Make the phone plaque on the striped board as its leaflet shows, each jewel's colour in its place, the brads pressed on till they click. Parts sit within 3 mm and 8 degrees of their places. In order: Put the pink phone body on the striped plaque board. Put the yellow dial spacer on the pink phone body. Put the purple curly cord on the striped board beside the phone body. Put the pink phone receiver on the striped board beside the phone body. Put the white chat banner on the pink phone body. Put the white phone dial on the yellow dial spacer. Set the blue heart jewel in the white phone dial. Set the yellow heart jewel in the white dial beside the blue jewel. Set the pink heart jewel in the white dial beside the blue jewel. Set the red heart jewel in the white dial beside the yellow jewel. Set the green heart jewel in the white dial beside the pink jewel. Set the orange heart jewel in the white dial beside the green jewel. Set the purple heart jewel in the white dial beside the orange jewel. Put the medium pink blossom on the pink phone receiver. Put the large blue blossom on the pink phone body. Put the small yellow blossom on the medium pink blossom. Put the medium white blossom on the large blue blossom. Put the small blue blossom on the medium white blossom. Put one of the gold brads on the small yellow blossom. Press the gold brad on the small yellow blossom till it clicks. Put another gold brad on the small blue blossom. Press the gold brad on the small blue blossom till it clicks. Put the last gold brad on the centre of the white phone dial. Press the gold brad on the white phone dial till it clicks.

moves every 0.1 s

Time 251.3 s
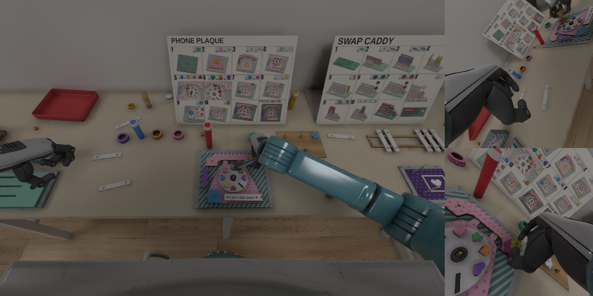C557 R526642331500600500498500600010t518529607i518564608m506544563e590594270 L403608301500600501451501413013t517473606i518433608m506456574e366531220 E500557

R501502501500501500500
R501505501
R500506500
R500505500
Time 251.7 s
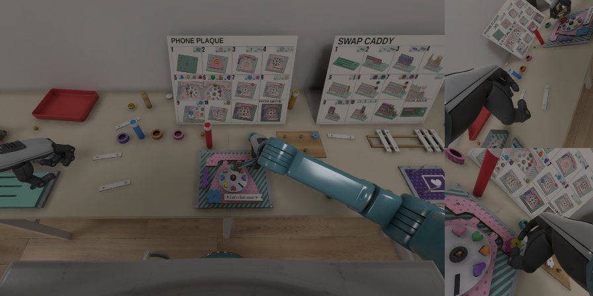C557 R526644332500600500499500600010t518529607i518564608m506544563e590595269 L403608301500600501451501413013t517473606i518433608m506456574e366531220 E500557

R500504500
R500504500
R500506500
R500506500
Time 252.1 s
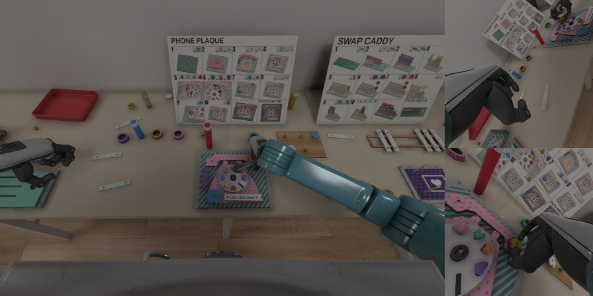C557 R526646332500600500499500600010t518529607i518564608m506544563e590595269 L403608301500600501451501413013t517473606i518433608m506456574e366531220 E500557

R500504500
R500503500
hold
hold
